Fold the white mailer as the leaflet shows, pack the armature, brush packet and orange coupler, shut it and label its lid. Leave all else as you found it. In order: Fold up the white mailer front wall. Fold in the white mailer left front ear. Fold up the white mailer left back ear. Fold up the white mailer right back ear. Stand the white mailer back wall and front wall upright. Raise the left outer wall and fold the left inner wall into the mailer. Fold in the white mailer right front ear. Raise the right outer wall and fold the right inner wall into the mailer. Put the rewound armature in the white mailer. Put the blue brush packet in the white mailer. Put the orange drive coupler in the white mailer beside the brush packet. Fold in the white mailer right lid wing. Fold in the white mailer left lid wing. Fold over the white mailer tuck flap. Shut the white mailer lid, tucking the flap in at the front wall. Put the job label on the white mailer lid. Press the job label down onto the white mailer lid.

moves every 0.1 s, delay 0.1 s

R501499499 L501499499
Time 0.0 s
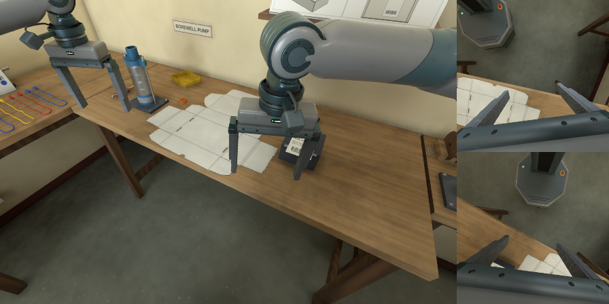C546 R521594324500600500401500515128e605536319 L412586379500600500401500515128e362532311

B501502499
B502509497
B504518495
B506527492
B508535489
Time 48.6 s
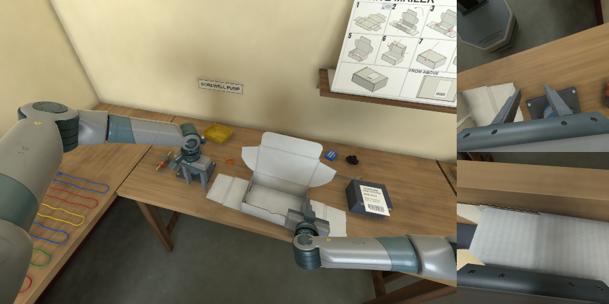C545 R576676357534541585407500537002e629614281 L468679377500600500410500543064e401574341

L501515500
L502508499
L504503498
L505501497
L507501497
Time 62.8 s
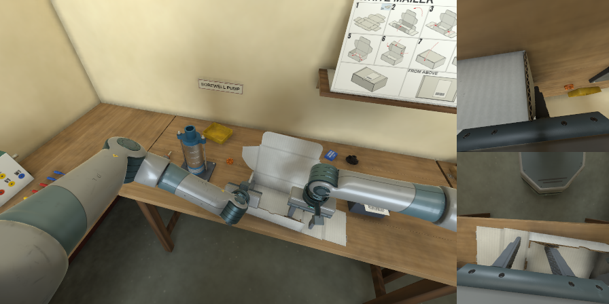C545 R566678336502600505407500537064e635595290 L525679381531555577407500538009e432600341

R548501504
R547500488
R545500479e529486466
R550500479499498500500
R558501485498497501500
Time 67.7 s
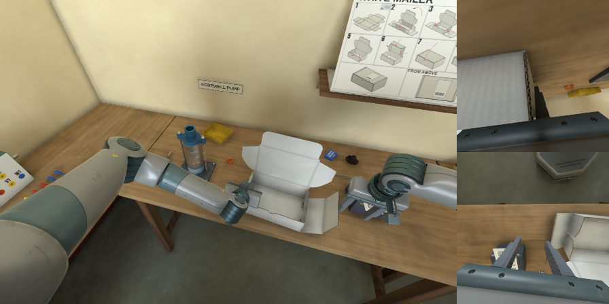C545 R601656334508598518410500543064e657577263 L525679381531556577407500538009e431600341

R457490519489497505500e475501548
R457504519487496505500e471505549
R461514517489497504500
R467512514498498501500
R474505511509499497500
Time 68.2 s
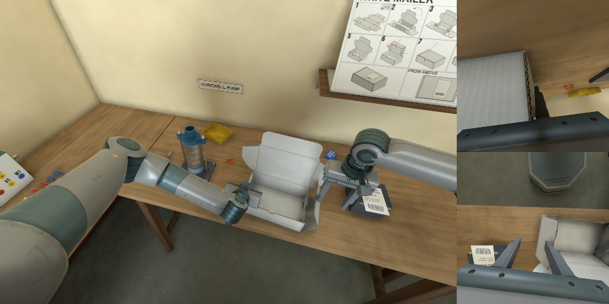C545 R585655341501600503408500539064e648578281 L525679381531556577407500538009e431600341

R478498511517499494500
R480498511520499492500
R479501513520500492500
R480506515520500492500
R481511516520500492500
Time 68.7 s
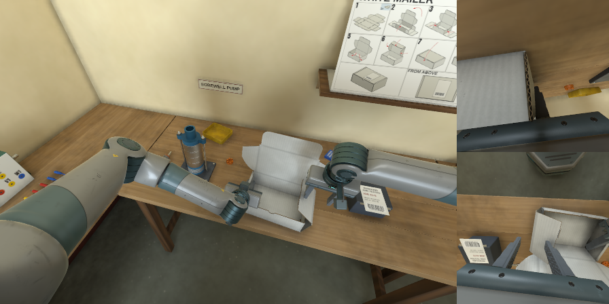C545 R576655346511596526408500538064e643582287 L525679381531556577407500538009e431600341

R484515517520500492500
R488520515520500492500e482526508
R493522515520500492500
R499523514520500492500
R504522514521500492500
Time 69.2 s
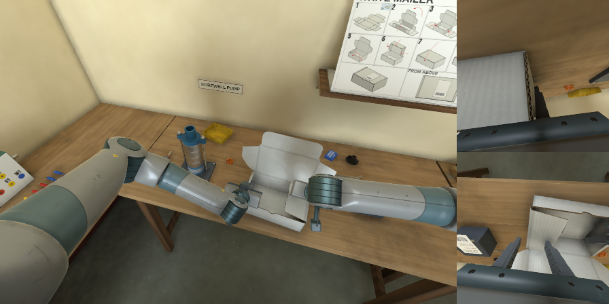C545 R570662352521583552408500538064e636592291 L525679381531556577407500538009e432600341

R508521514521500491500
R511520513521500491500e492526491
R516519514520500491500
R517518512519500492500
R515518509514500494500
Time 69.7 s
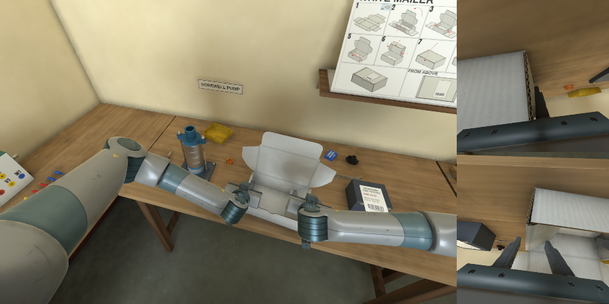C545 R574670358530561573408500538064e632604287 L525679381531556577407500538009e432600341

R510517506
R506512504
hold
hold
hold
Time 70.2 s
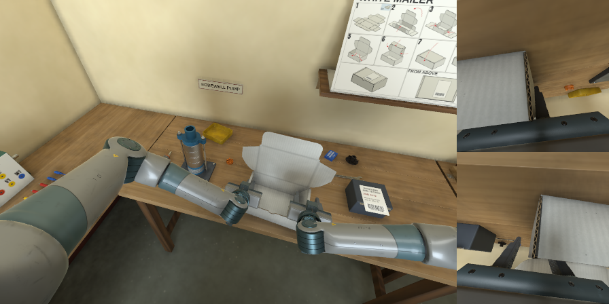C545 R577675360532553579407499538064e631609284 L525679381531556577407500538009e432600341

R501501500499500500460
R501501500500500500460
R501500500500500500461
R503500500500501499500
hold
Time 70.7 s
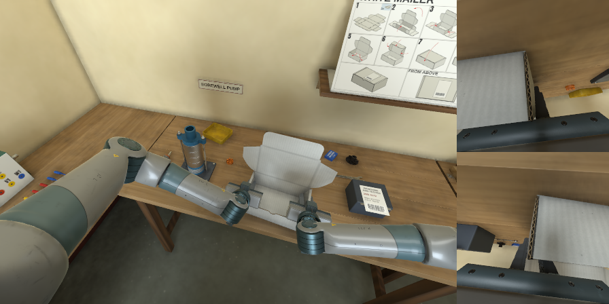C545 R577675359531553579407498537022e631609284 L526679380532556576408500538009e432600340

L498512501
hold
R499501502
R498500502
R498498502499500500497
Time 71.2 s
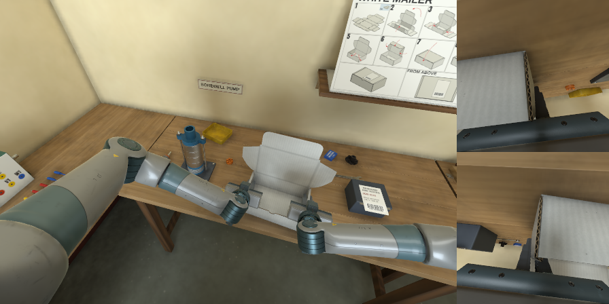C545 R578675360532553579408500538009e631609284 L525679381531556577407500538009e432600341

R498497502
hold
hold
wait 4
R497503501e498499503
R498507501e497501503
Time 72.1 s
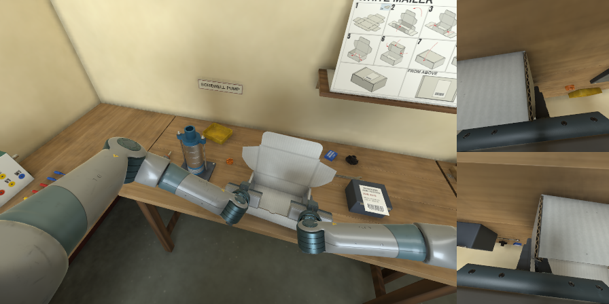C545 R578675359533553578408500538009e631609284 L525679381531556577407500538009e431600341

R497510501
R497513501500500500500
R498517501
R498521501
R498524501500500500504
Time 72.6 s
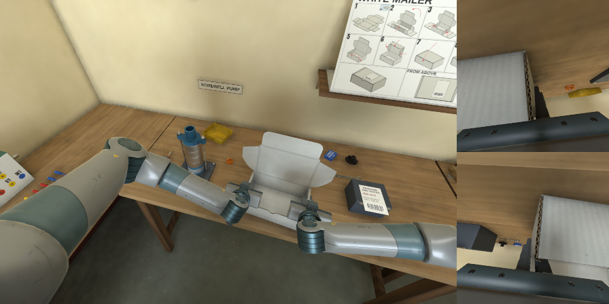C545 R578675360533553579408500538009e631609286 L525679382531556577407500538009e432600342

R498526501500500501506
R498522501500500500504
hold
hold
hold
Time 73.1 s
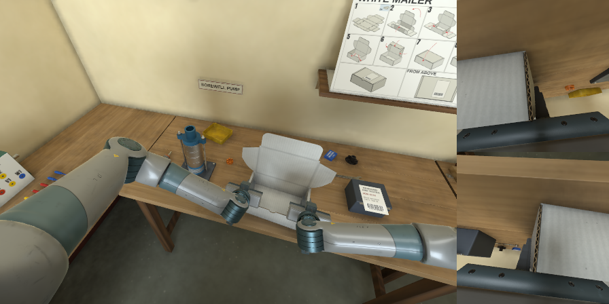C545 R578679360532556576408501538010e631609285 L526679382531556577407500538009e432600342

hold
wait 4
R498509503505500499540 L499509501504499498540
R498506503505500499540 L499506501504499498540
R498504503505500499540 L499503501505499498532
R498498501505500498540e496503502 L498496500
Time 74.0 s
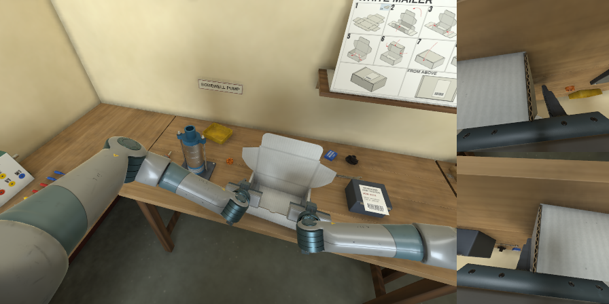C545 R578679359532556576408500538009e631609285 L525680381531557576407501537053e432600341

R495480494505500498540 L495479493
R492460485505501498524e503492503 L492460484e488486504
R490442476e506487503 L489442476503500499500e484474508
R493437470502501499500e509483502 L485436473501500500500e482466510
R510449467500503500500e517482493 L471448478498500501500e470466506
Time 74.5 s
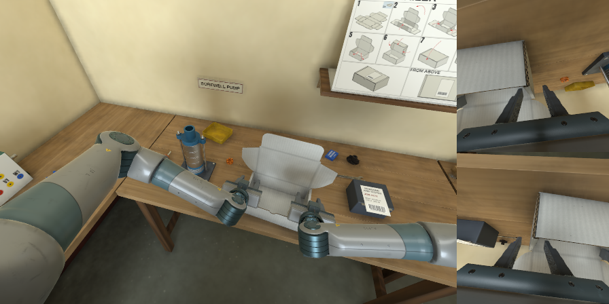C546 R575667353532554578407500538060e632607283 L523667374531554578407500537053e428596340

R529464466498505501500e528480479 L456463486496500502500e455467501
R546479465497506502500e537477466 L441479495494500503500e441469495
R555488465497506502500e541475456 L434489499493500503500e434470489
R559493465497506502500e542473450 L430494500493500502500e432470482
R560495468497506502500e539470447 L430495501494500502500e432470478
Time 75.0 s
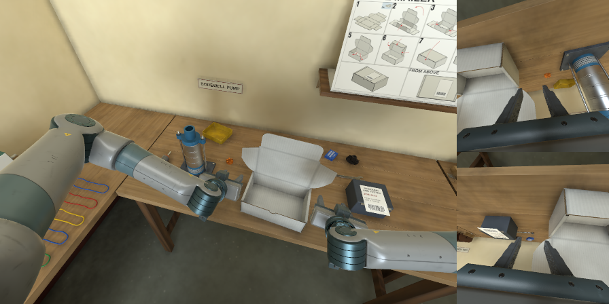C545 R589654339536557574410499544060e644598274 L502654371530560574407500537053e410583341

R561496481497506502500e534467451 L430495501494500503500e433470474
R560496498497506502500e527466461 L430496501493500503500e435470469
R553496523497506502500e516471481 L430496502493500503500e437470465
R543496542497506502500e506479501 L430496502493500503500e441470461
R535496555497506502500e498486516 L430496502493500503500e444470459
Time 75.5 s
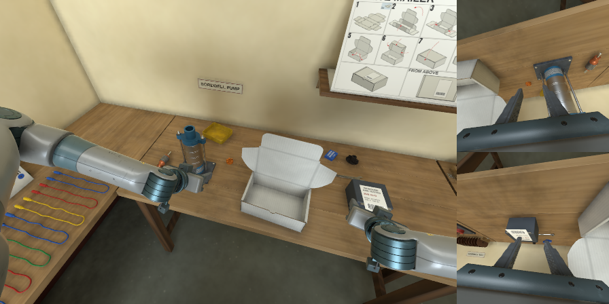C545 R613653337540561568414499551060e657584256 L474652372528568568407500538053e381570331

R532497559497506502500e494490524 L430496502493500503500e447477452
R531496560497506502500e491492527 L431497506493500502500e450482452
R530496560497506502500e489493530 L434498513493500502500e459485456
R530496560497506502500e487495532 L444502529494500502500e475489472
R530497560497506502500e485496534 L455506543494501503500e493489492
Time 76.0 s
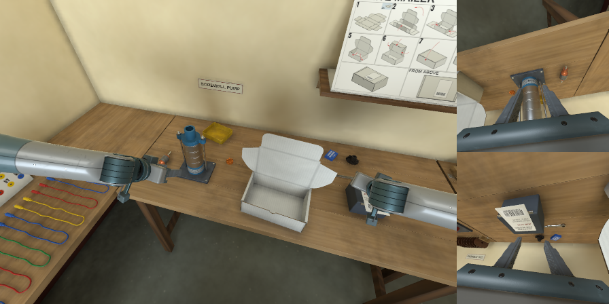C545 R627652362544565562419499559060e656580264 L446652375525576560408500538053e359561312

R531497561497506502500e483497535 L467510555494501503500e510490512
R530498561497506502500e480498537 L474512560493500503500e520493522
R524499562497506502500e474500543 L477516560494500503500e525498528
R516502562497506502500e467502548 L478522558495500502500e525508529
R501506561497505502500e458507554 L477532552e526516528
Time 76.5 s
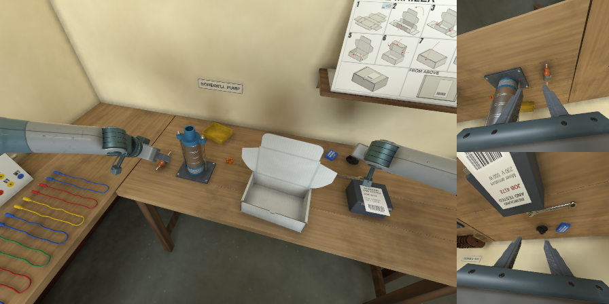C545 R639651387547570554425499566060e649578278 L432657398523582553408500539053e361557314

R486512560497505502500e449511557 L478538544
R472520555498504502500e443517556 L483530529
R464527549499504501500e437521554
R461535541 L497505503
R461538533500501500500 L500500498
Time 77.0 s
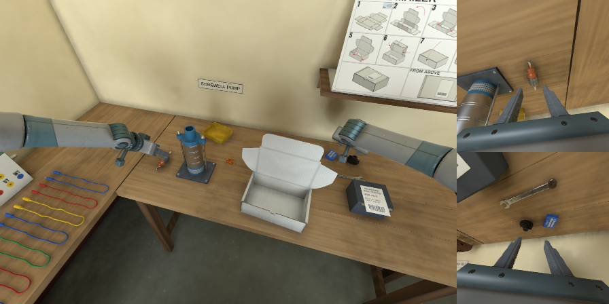C546 R633659411548573548430500571060e630582299 L426668412523583551408501539053e369562321

R472530520
R483518510
hold
hold
hold
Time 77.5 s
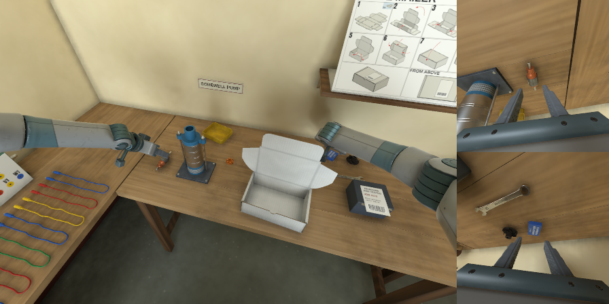C546 R624668419549573548430500572060e615589309 L426669412522583551408501539053e370563321

R500500498
hold
hold
R501499497 L501499498
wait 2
R501499498 L501499498
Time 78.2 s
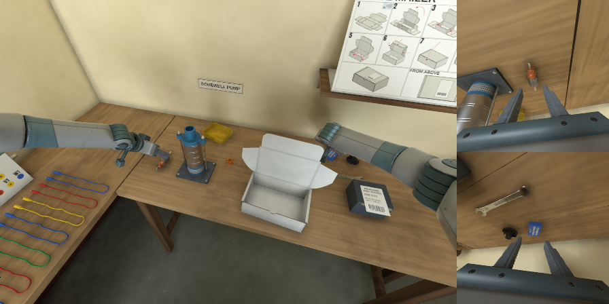C546 R624668418549573548430500571060e615589309 L426669412522583551408501539053e370563321

hold
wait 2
L501510502500499501497
L501521506500498501500
L502531508
L503532509500498500500
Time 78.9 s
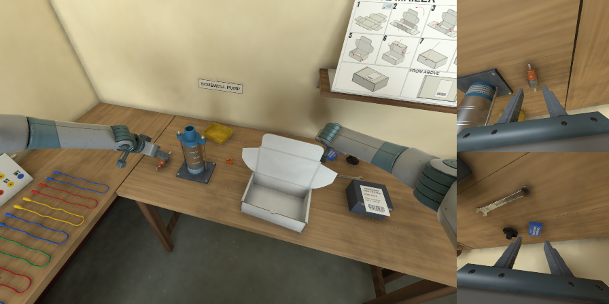C546 R624668418549573548430500571060e615589309 L426671413522583552408500538050e371565323

L503526508500498500500
L503518507
L503509504
hold
L501500500
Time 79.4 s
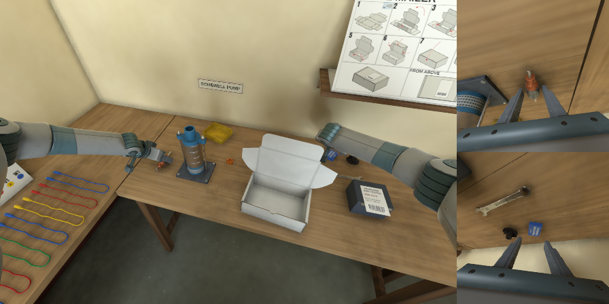C546 R624668418549573548430500571060e615589308 L427682417520583552407500536050e377572326

hold
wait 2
L501498498500500500460
L501498498500500500460
L501498498500500500460
L501499499501500500490
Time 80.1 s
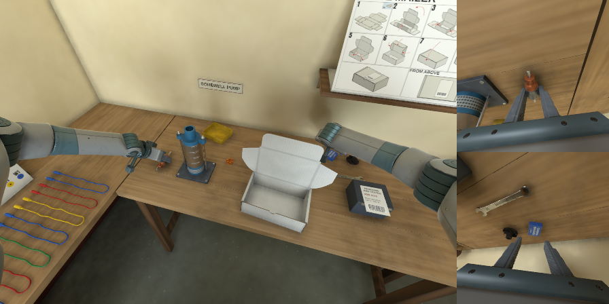C546 R624668418549573548430500571060e615589308 L427682417520583552407500536032e377572326

L500499499501500501490
L500499499500500501490
hold
L501499498500500500500
hold
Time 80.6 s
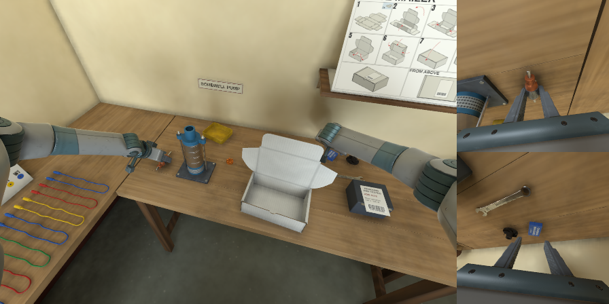C546 R624668418549573548430500571060e615589309 L427682417520583552407500536033e377572326

hold
hold
L501477497e497484500
L501455495e490471497
L503436490e483460492
L506433480
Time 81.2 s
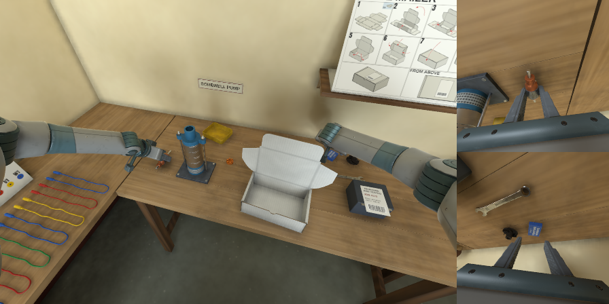C546 R624668418549573548430500571060e615589308 L427677417520583552407500536033e375569325

L511440467
L515449456
L518465446500501500500
L520477440
L521487436e481501479
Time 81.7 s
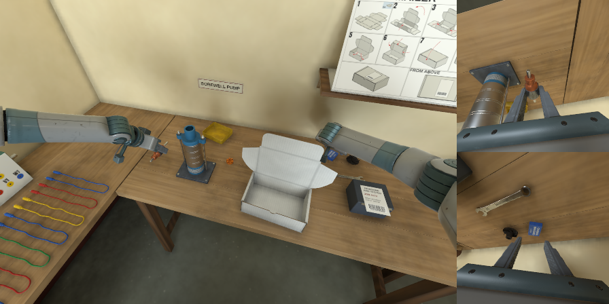C546 R624668418549573548430500571060e615589308 L431655404520583552407499536033e364557316

L523491434e486504483
L528493437e493505491
L536494442e501508501
L548496456e516508519
L558498470e531510534
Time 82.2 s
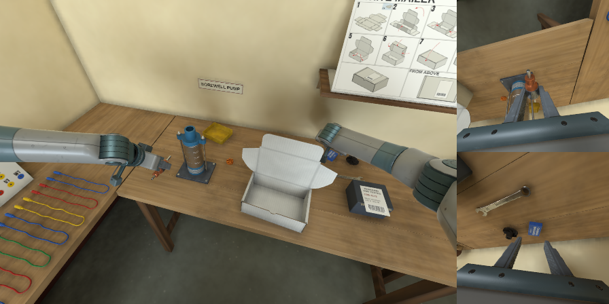C545 R624668418549573548430500571060e615589309 L441651379520583552407499536033e358559310

L565499483e542510544
L568500489500501500500e551512547
L569500491e554512546
L569500492500501499500e559513543
L569500492e562513540
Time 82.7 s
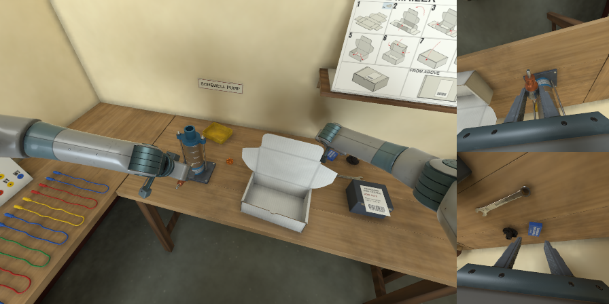C546 R624668418548573548430500571060e615589308 L466652370520583552407499537033e374563325

L568500493e564513536
L568500493e566511533
L568500493e568511529
L568500493e569510525
L569500492e569510521
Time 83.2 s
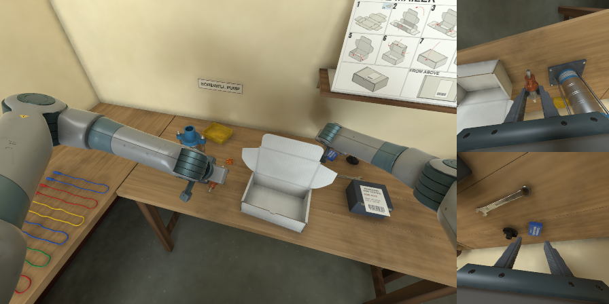C546 R624668418548573548430500571060e615589308 L494653367520583552407500537033e401569340

L568500492e569509517
L567501492500501500500e569511512
L567504493e567512508
L563509494e564515503
L548527495e550524498
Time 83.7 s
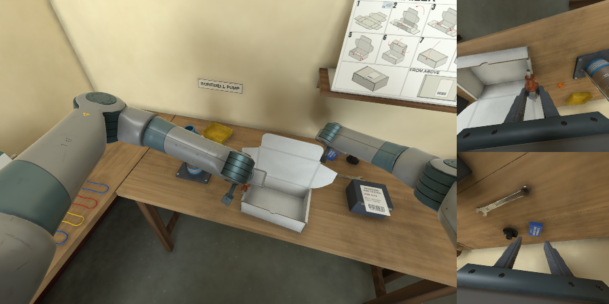C546 R624668418548573548430500571060e615589308 L522654365520583551407499538033e429572347

L529543496e533532494
L512549497
L502545498
L498539499
L498535498e503525492
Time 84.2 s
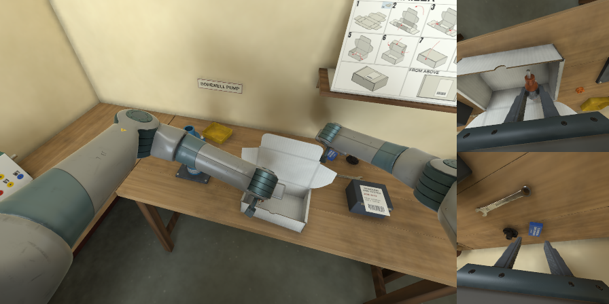C546 R624668418548573548430500571060e614589308 L535669364521583551408499538033e443584345

L499526498e504517494
L499517498e503511496
L498509499e502506498
L498507499e501506498
Le501503499
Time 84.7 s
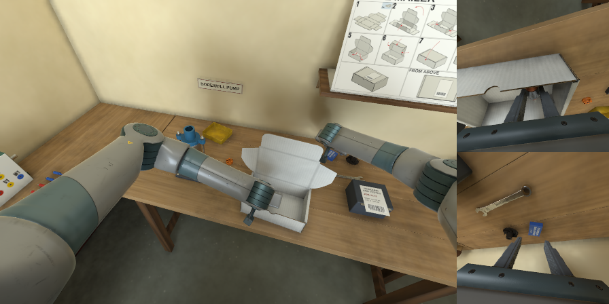C546 R624668418548573548430500571060e614589308 L535680363521583551408499538033e444591343

hold
hold
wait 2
L498498499
L497498500
hold
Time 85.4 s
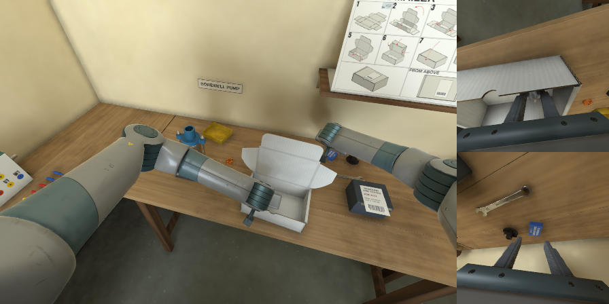C546 R624668418548573548430500571060e614589308 L535681363521583551408500538033e444592343

hold
hold
hold
R499510501500500499497
R499521503
R501531505
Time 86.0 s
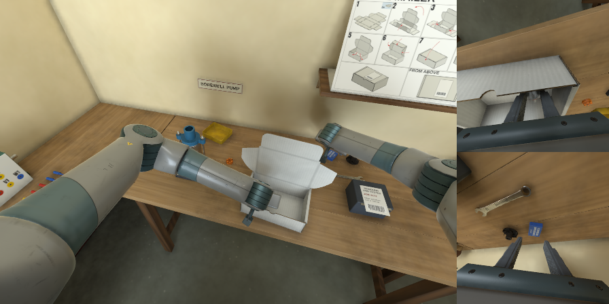C546 R624670418549573548430500571057e614590309 L535681364521583551408500538033e444592343

R504531507 L499498499
R506525507
R506516506
R504507503
R501502500
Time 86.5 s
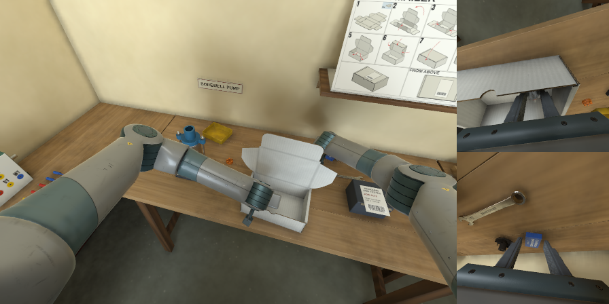C546 R626681422549573548430500571057e604597311 L535681364521583551408500538033e444592342

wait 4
R499497498
R498496498
hold
hold
hold
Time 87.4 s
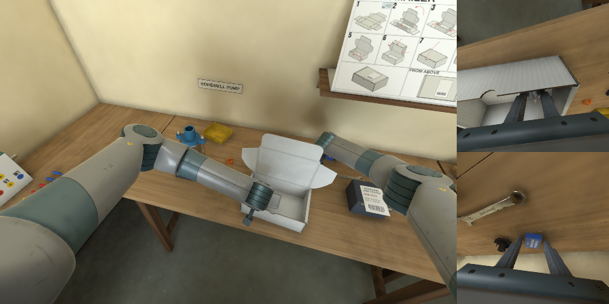C546 R626681422549573548430500571057e603597312 L535681364521583551408500538033e444592343

R499498498500500500497
hold
R499498498500500500497
hold
R499498498500500500497
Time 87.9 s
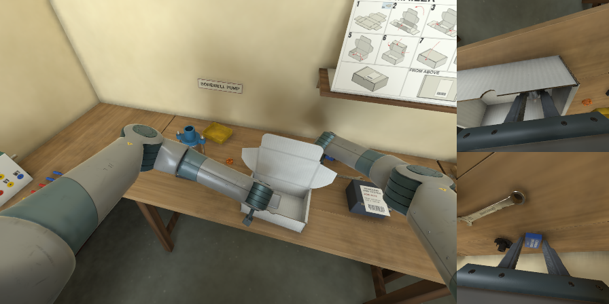C546 R626681422549573548430500571051e603597312 L535681364521583551408500538033e444592343

hold
R499498498500500500497
hold
R499498498500500500497
hold
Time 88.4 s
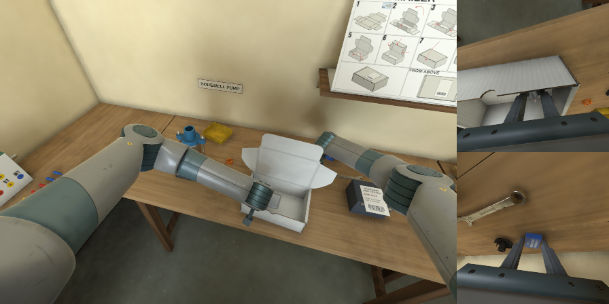C546 R626681422549573548430500571042e603597312 L535681364521583551408500538033e444592343

R499497499500500500497
hold
R499497499500500500497
R499498498
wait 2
R500475497e512486500 L499499499500500500522
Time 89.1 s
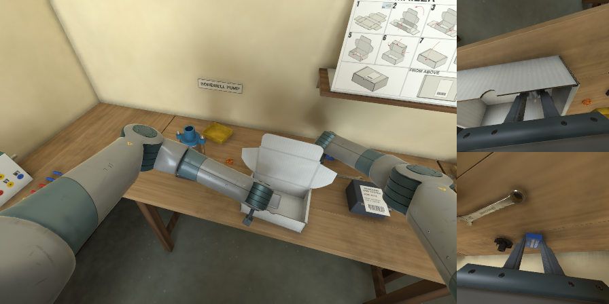C546 R626681422549573548430500571039e603597312 L535681364521583551408500538033e444592343

R501453494e528473497 L499495499
R507435487501499500500e547463489 L499477498
R512436476500497500500e555463479 L499455498
R520445464500496500500 L498438498498500501500
R526455454500494500500 L494435500495500502500e492453512
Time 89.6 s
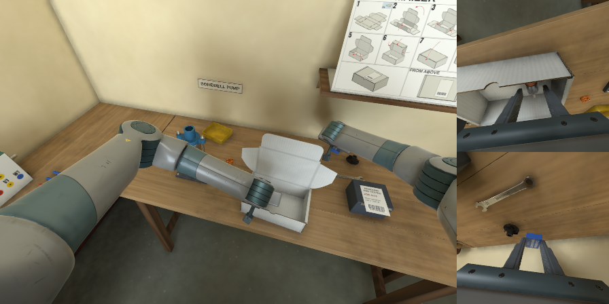C546 R628665419548573549429500571039e617587308 L535676363521583551408500538055e443588344

R530468446500494500500 L478445504492500503500e479453510
R530476441500494500500 L460460509490500504500e463460506
R520485436499494500500 L444476514489500504500e449467502
R507489433499494500500 L436486516489500504500
R490494432499494500500 L432491517489500504500
